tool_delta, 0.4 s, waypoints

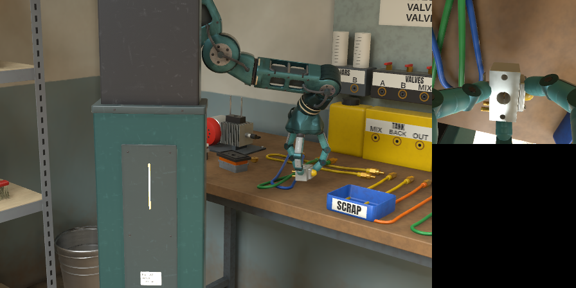R 233 441 1535, 2 100 1, 60 -1 -80, 41, tips 0 -24 150, 28 16 152, -26 15 151. Base. Camera 505, 0 24 97, 100 -1 0

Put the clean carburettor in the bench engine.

R504488437474533467485t500513494i474485487m524487488 B500500500
